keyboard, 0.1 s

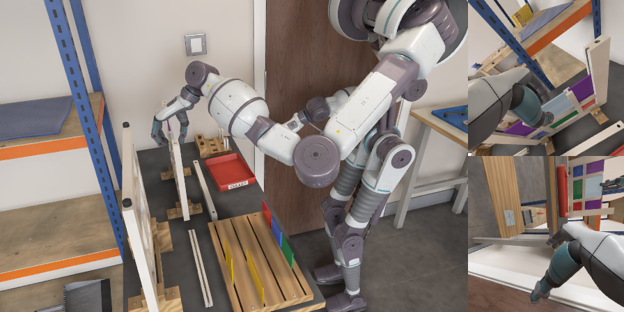R 160 794 1412, -45 69 57, -78 1 -62, 119, tips 21 -14 152, 30 130 154, 6 130 154. L -231 568 1035, -1 100 1, 98 1 19, 31, tips 21 -32 154, 30 -84 155, 6 -84 154. Base. Camera 774, -2 53 85, 100 4 0

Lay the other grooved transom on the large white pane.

L> d1 r8 s1 x1
